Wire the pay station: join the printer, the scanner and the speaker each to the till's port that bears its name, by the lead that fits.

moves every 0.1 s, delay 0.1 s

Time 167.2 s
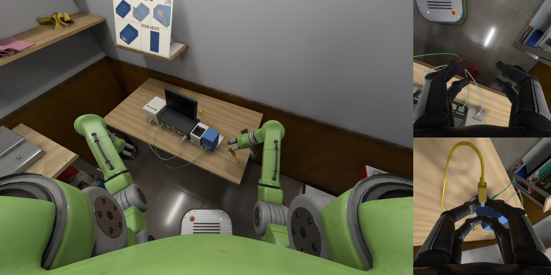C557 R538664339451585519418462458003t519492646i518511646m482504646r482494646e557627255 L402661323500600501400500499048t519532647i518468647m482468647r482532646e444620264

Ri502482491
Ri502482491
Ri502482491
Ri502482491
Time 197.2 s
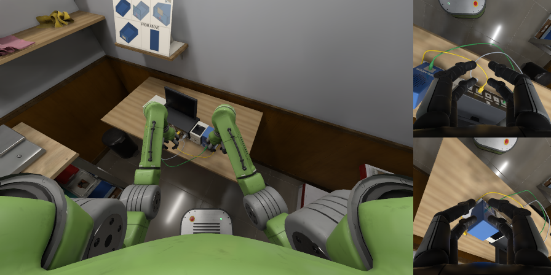C558 R518656334497600509403500474021t518481647i518519646m482518646r482482646e549616260 L457662338500600500400500500020t519518647i518482646m482482647r482518646e457615263

hold
B502500500
B510500500
B521500500
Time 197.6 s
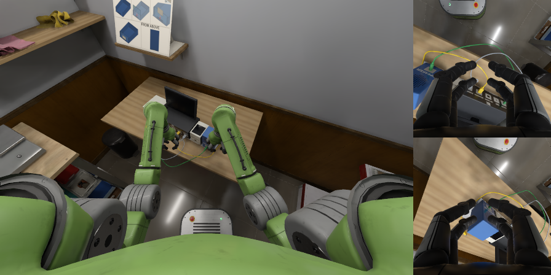C557 R518656334497600509403500474021t518481647i518519646m482518646r482482646e549616261 L457662339500600500400500500020t519518647i518482646m482482647r482518646e457615264

B533500500
B542500499
B549500499
B552500499
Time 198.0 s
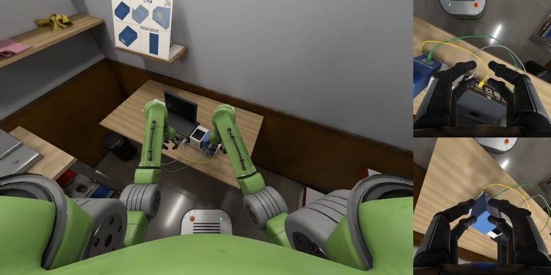C557 R518656335497599510403500474021t518481647i518519646m482518646r482482646e549616264 L457662339500600500400500500020t519518647i518482646m482482647r482518646e457615267

B552500500
B549500499
B543500499
B533500499
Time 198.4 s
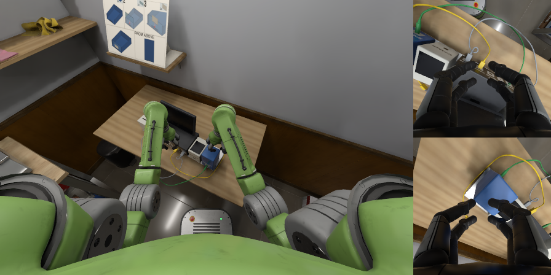C558 R518656333497600509403499474021t518481647i518519646m482518646r482482646e549615260 L457662338500600500400500500020t519518647i518482646m482482647r482518646e457615263

B522500500
B510500500
hold
hold
